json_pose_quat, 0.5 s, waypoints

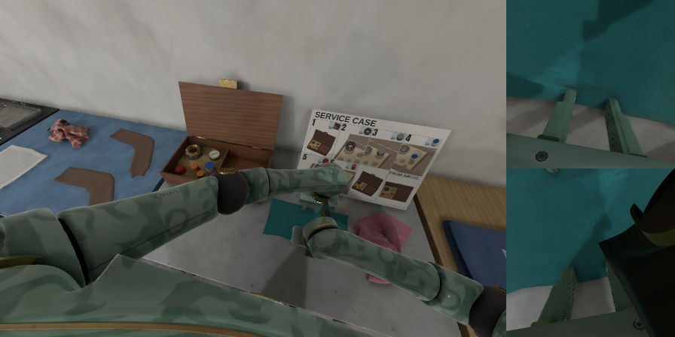R 336 -106 16, 26 -1 -97, -1 -100 1, 35. L 459 -116 14, 6 1 -100, 2 100 1, 35. Base. Head 14 52. Camera 131 19 609, 60 16 -78, 25 -97 0
{"right": {"position": [0.336, -0.106, 0.016], "rotation": [0.006, 0.992, -0.002, 0.129], "gripper": 0.035}, "left": {"position": [0.459, -0.116, 0.014], "rotation": [0.029, 0.010, 1.000, 0.003], "gripper": 0.035}, "base": [0.000, 0.000, 0.000], "head": [0.253, 0.899]}

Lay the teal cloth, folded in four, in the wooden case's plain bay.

{"right": {"position": [0.336, -0.106, 0.013], "rotation": [0.005, 0.991, -0.006, 0.130], "gripper": 0.018}, "left": {"position": [0.459, -0.115, 0.012], "rotation": [0.029, 0.014, 0.999, 0.003], "gripper": 0.015}, "head": [0.253, 0.898]}
